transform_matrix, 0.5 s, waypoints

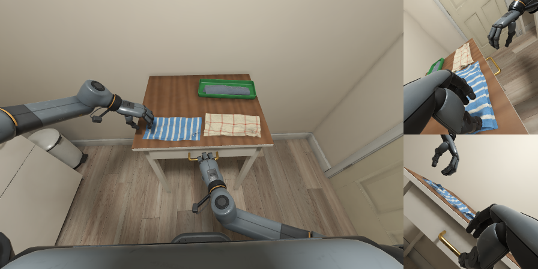R 422 -17 796, 55 11 -83, 81 19 56, 40, tips 17 19 123, 26 75 125, 6 75 125, -15 75 121. L 582 244 883, 1 -5 -100, -16 99 -5, 34, tips 17 -22 123, 26 -72 125, 6 -72 125, -15 -72 121. Base. Head -2 54. Camera 123 -2 1440, 59 -2 -81, -3 -100 0
right matrix: -0.216 0.805 0.552 0.422 0.976 0.185 0.113 -0.017 -0.012 0.564 -0.826 0.796; gripper: 0.040; thumb: 0.017 0.019 0.123; index: 0.026 0.075 0.125; middle: 0.006 0.075 0.125; ring: -0.015 0.075 0.121
left matrix: -0.986 -0.164 0.012 0.582 -0.165 0.985 -0.048 0.244 -0.004 -0.049 -0.999 0.883; gripper: 0.034; thumb: 0.017 -0.022 0.123; index: 0.026 -0.072 0.125; middle: 0.006 -0.072 0.125; ring: -0.015 -0.072 0.121
base: 0.000 0.000 0.000
head: -0.029 0.942

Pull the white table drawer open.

right matrix: 0.004 0.641 0.768 0.454 1.000 0.001 -0.007 -0.027 -0.005 0.768 -0.641 0.752; index: 0.026 0.075 0.124
left matrix: -0.999 0.044 0.002 0.641 0.044 0.998 -0.035 0.233 -0.004 -0.035 -0.999 0.861; thumb: 0.017 -0.022 0.124; ring: -0.015 -0.073 0.121
head: -0.031 0.943
